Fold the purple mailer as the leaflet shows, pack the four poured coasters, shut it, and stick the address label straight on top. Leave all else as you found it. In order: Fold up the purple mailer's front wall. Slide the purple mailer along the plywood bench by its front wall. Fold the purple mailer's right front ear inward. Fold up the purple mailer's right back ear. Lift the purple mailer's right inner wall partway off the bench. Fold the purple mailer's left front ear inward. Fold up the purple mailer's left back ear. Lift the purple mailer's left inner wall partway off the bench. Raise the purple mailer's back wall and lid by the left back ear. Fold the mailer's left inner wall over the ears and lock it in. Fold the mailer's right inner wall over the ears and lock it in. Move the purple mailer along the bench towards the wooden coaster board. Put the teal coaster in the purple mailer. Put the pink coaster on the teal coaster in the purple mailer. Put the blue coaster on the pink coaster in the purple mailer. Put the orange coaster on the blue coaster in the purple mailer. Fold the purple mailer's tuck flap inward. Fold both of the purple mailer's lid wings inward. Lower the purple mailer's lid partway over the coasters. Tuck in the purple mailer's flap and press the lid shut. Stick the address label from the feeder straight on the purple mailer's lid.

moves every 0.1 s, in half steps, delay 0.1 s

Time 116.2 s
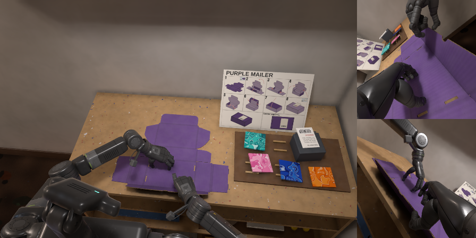C550 R480793396486592537467460586026t515519606i516577607m506543574r490541566l479539560e550755301 L459805429500600501401500514062t515492625i521415626m503414625r488414622l472412609e370754394

R507484559481500493500t500500499 Lt500498500i500502500m501500500
R508494562479500491500 Lt500493500i500504500m501502500
R506508564479500491500t500499500 Lt500489499i500506500m500504500
R506520564481500493500
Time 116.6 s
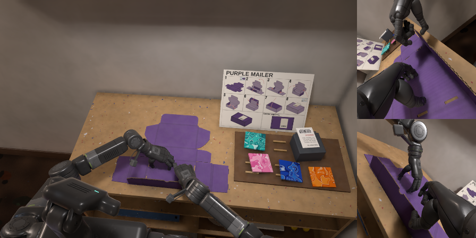C550 R481791407490596525466473590026t516519606i516577607m506543574r490541566l479539560e550755315 L459805429500600501401500514062t515492625i520415625m504414625r488414622l472412609e370754394

R507530559487500494500t500498500
R507536552 Lt501495500i501504500m500502500
R506536539 Lt501498500i501503500m500501500
R506524528t499498500 Lt500499500i501502500
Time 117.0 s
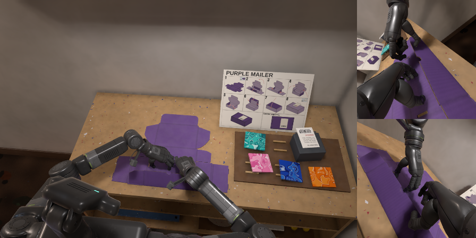C550 R483797417493598518465481592027t516518606i516577607m506543574r490541566l479539560e546758326 L459805429500600501401500514057t515488624i520416625m504415625r488414622l472412609e370754394

R504494517 Lt501500500i501501500
R504468512500504500500 Lt500501500
R509442501502514501500e512480503 Lt501502500
R510430480502522501500t498500499 Li501500500m500500501
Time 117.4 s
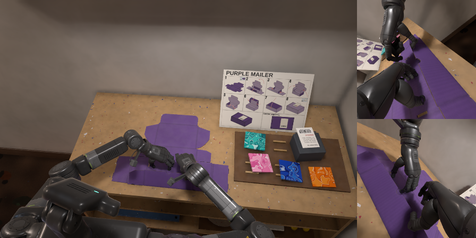C550 R484794420494598518467481593029t516516607i516577607m506543574r490541566l479539560e545758328 L459805429500600501401500514057t514488624i521416625m504416625r488414622l472412609e371754394

R509440463500526504500
R507456457497528508500t501500500
R506480454493528515500t501500500
R503496454493528519500 Lt500502500
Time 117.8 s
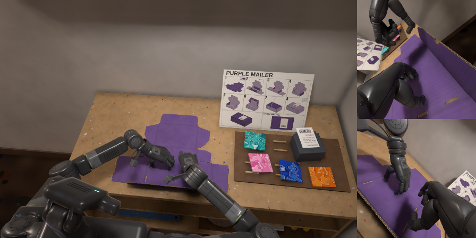C550 R486783413493598518486481597028t516517607i516577607m506543574r490541566l479539560e548755326 L459805429500600501401500514057t515488624i521416625m504416625r488414622l472412609e371754394

R502506453493526522500
R500508452493526522500
R502508453493526522500 Lt500502501
R502508456493524522500
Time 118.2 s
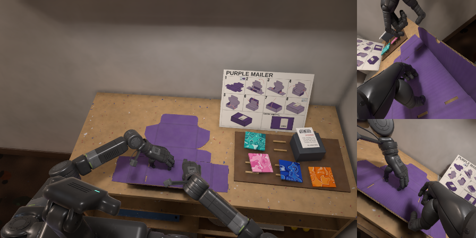C550 R487785402480597516509485598028t516517607i516577607m506543574r490541566l479539560e550754315 L459805429501600501401500514057t515488624i521416625m504416625r488414622l472412609e370754394

R501506472496516514500
R499502490
hold
hold
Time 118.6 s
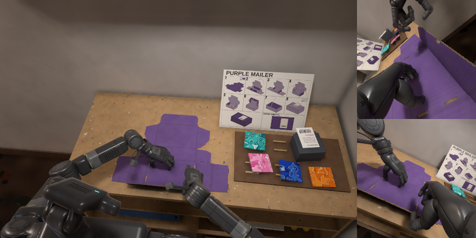C550 R487785398475595517518488598028t516517607i516577607m506543574r490541566l479539560e551754311 L459805429500600501401500514057t514488624i521416625m504416625r488414622l472412609e371754394

R499518502506496499500 L491492499t501491499i500508500m500505500r500509500l500509500
R502536501512494496500 L491466499t502475496i499516499m501509499e489480510
R501552498511496498500 L494442498500496500500t504461489i499523497m501514498r500508500l500507500e484472514
R499554497 L494436494498492499500t504462485i499523494m500516497r500504500l500503500e481474511
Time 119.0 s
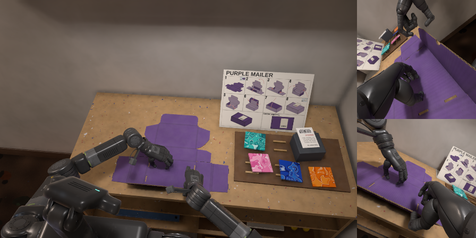C550 R487790398476595520515483597028t516517607i516577607m506543574r490541566l479539560e551754309 L459801429499600500401499514031t516471622i521428625m504423624r488422622l473421609e369752395

R498544496 L492456490498488499500t498517504i501494501m500501501e480488506
L495480492498490499500e487496501
R498504499
Li500496501
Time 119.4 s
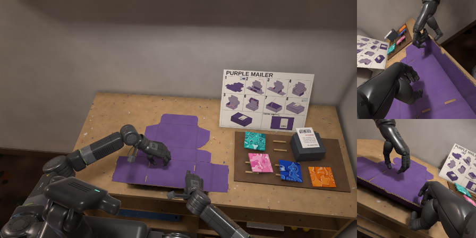C550 R487797398475594522515482597028t516517607i516577607m506543574r490541566l479539560e549757305 L458794428500600500400500507033t515475624i521428625m504427625r488425622l473423609e366749397

R498500499 L498500499t500503500
hold
hold
R498506499 L496494495498492499500
R498516496 L490488489497482498500
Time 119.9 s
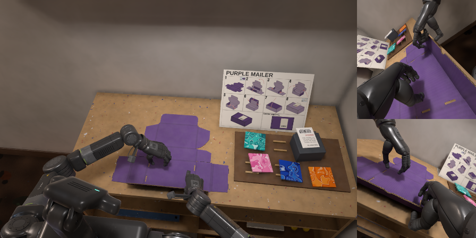C550 R487798398475594522515482597028t516517607i516577607m506543574r490541566l479539560e549757305 L458794428500600499400500507040t515481624i521426625m504426625r488425622l473423609e366749397

R499518494 L486480484496472495500
L484478480494466494500
L484476477494462494500
L484476477493462496500
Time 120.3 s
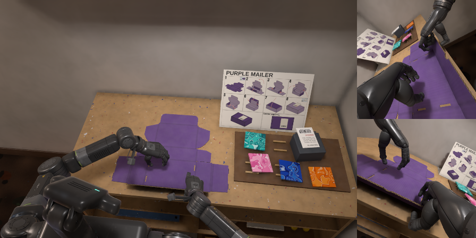C550 R487800398475594522515482597028t516517607i516577607m506543574r490541566l479539560e548758304 L456791425503600497401502490040t515481624i521426625m504426625r488425622l473423609e360750396

L483476479493462496500
R498498499 L481478478493462496500
L482478476494462494500
L484476477494462494500
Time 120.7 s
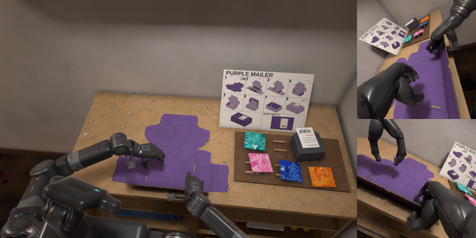C550 R487800397475594522515482597028t516517607i516577607m506543574r490541566l479539560e548758304 L453786421507600494407504464040t515481624i521426625m504426625r488425622l473423609e353752394

L483480479494462494500
L484484477494462494500
L485492476497462493500
L487498475501462491500e489522484
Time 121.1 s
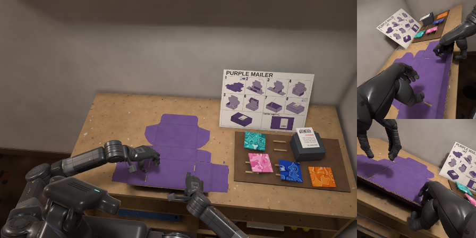C550 R487800397475594522515482597028t516517607i516577607m506543574r490541566l479539560e548758304 L450782416513599493420506440040t515481624i521426625m504426625r488425622l473423609e348754391

L489502476503462492500
L489502476503462492500
L489502474502462489500
L487500475502464489500
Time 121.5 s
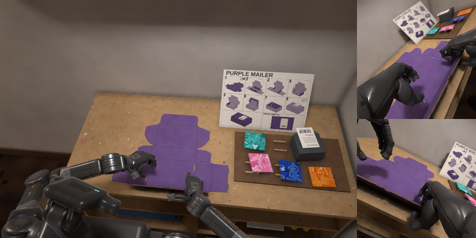C550 R487800397475594522515482597028t516517607i516577607m506543574r490541566l479539560e548758304 L448783412520598498439511421040t515481624i521426625m504426625r488425622l473423609e347760387

L489502476501464491500
L489502476503462492500
L489502476503462492500
L490502475504464491500
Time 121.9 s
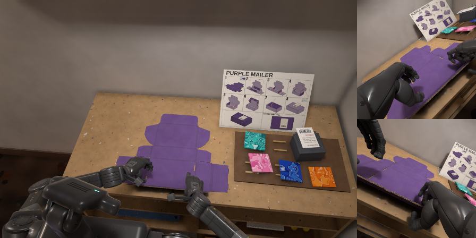C550 R487800397475594522515482597028t516517607i516577607m506543574r490541566l479539560e548758304 L446783407527596506463516409040t515481624i521426625m504426625r488425622l473423609e349767382

L491522480503470492500
L494550487500480496500e501528469
L494564494499490497500e490520472
L496560500e485514476
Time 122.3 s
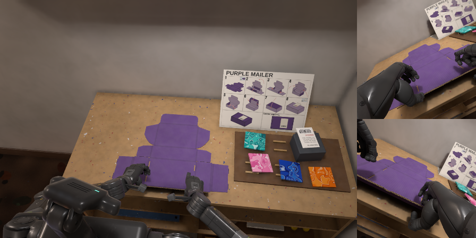C550 R487800397475594522515482597028t516517607i516577607m506543574r490541566l479539560e548758304 L445787403530595513484519403040t515481624i521426625m504426625r488425622l473423609e352774376

L497540501500500500500
L498520499
hold
hold
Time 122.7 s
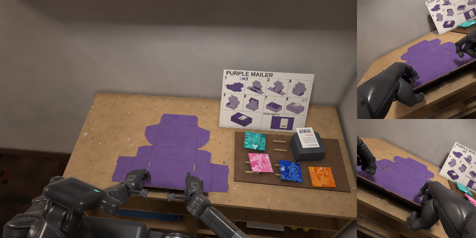C550 R487800397475594522515482597028t516517607i516577607m506543574r490541566l479539560e548758304 L445796403530594514485519403040t515481624i521426625m504426625r488425622l473423609e349776372

L499498502
hold
hold
L498498503
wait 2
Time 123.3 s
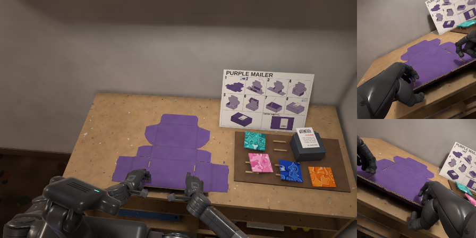C550 R487800397475594522515482597028t516517607i516577607m506543574r490541566l479539560e548758304 L445796403530594514485519403040t515481624i521426625m504426625r488425622l473423609e350776373

hold
Rt500504500i500496500 Lt500496500i500504500m500503500r500504500l500503500
Rt501505500i501495500 Lt500495500i500505500m500504500r500505500l500504500
Ri501495500 Li500505500m500504500r500505500l500504500
Rt501503500i501495501 Lt500496500i500505500m500504500r500505500l500504500
